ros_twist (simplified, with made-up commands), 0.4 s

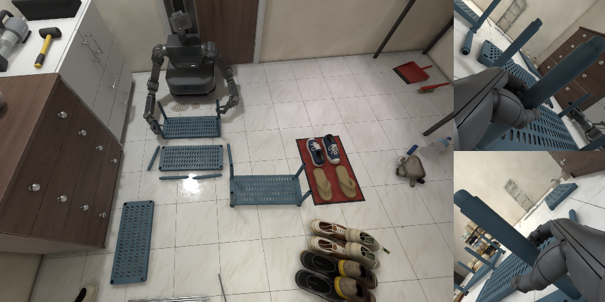R 612 -225 134, 32 95 0, 95 -32 0, 55, tips 12 6 104, 20 73 106, 5 73 105, -8 34 56, -18 33 50. L 418 241 133, 7 -100 -1, -100 -7 0, 2, tips 13 -31 103, 19 -48 104, 6 -44 104, -8 -37 47, -18 -35 42. Base. Camera 1633 356 1559, -49 -2 -87, 1 100 -3

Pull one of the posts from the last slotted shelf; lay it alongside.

right_twist: {linear: {x: -0.023, y: -0.068, z: -0.001}, angular: {x: 0.00, y: 0.00, z: 0.00}}
right_gripper: {position: 0.055}
right_thumb: {thumb_x: 0.000, thumb_y: 0.000, thumb_z: 0.000}
right_index: {index_x: 0.000, index_y: 0.000, index_z: 0.000}
right_middle: {middle_x: 0.000, middle_y: 0.000, middle_z: 0.000}
right_ring: {ring_x: 0.000, ring_y: 0.000, ring_z: 0.000}
right_little: {little_x: 0.000, little_y: 0.000, little_z: 0.000}
left_twist: {linear: {x: 0.000, y: 0.000, z: 0.000}, angular: {x: 0.00, y: 0.00, z: 0.00}}
left_gripper: {position: 0.000}
left_thumb: {thumb_x: 0.000, thumb_y: 0.000, thumb_z: 0.000}
left_index: {index_x: 0.000, index_y: 0.000, index_z: 0.000}
left_middle: {middle_x: 0.000, middle_y: 0.000, middle_z: 0.000}
left_ring: {ring_x: 0.000, ring_y: 0.000, ring_z: 0.000}
left_little: {little_x: 0.000, little_y: 0.000, little_z: 0.000}
cmd_vel: {linear: {x: 0.000, y: 0.000}, angular: {z: 0.000}}
